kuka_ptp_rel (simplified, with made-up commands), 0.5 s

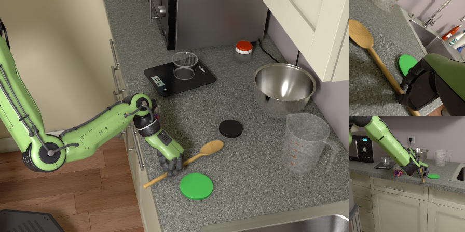R joints -1 40 99 -89 71, 411 -493 17, -9 -10 -99, 35 -93 6, 5, tips 18 33 124, 24 57 126, 6 51 124, -10 43 56. Torso joints 830. Camera -227 -1252 1106, 49 57 -66, 78 -63 3

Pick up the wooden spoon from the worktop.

PTP_REL {A1 -1.80, A2 0.74, A3 1.22, A4 1.66, A5 -3.08}
GRIP(0.0)
SET_thumb({thumb_x -2.6, thumb_y -0.9, thumb_z -0.2})
SET_middle({middle_x -0.1, middle_y -0.8, middle_z -0.4})
